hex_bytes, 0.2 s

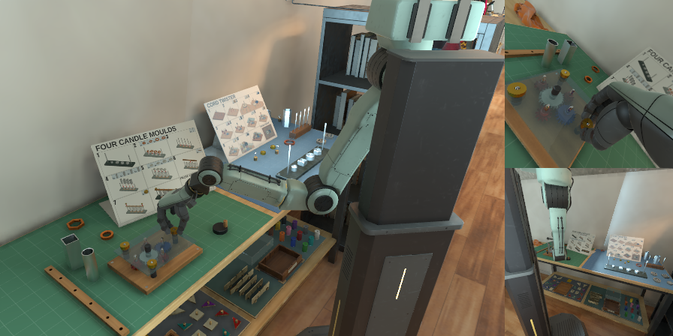R -228 745 957, -1 100 -1, -94 0 35, 16, tips 18 38 148, 32 73 150, 8 75 150, -14 52 67. Base. Camera 821, 1 47 88, 100 -3 0

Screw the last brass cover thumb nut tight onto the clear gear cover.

804806806806803B68FC67FF7F0806800800800800800800800800800800800800
